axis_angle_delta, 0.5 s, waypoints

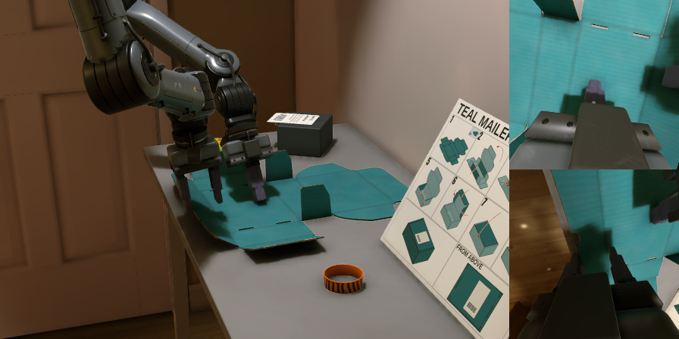R 282 -48 48, 11 0 -99, 99 1 11, 53. L 415 -2 20, 10 -44 -89, -100 -4 -9, 0. Base. Camera -63 -1580 706, 27 90 -36, 95 -30 -4

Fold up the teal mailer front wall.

right position: 1.4 -0.1 0.4; rotation: 0.02 -0.76 -0.65 0.9; gripper: 5.0
left position: -0.5 0.0 -1.3; rotation: 0.36 0.92 0.17 0.8; gripper: 0.0
base: 0.0 0.0 0.0
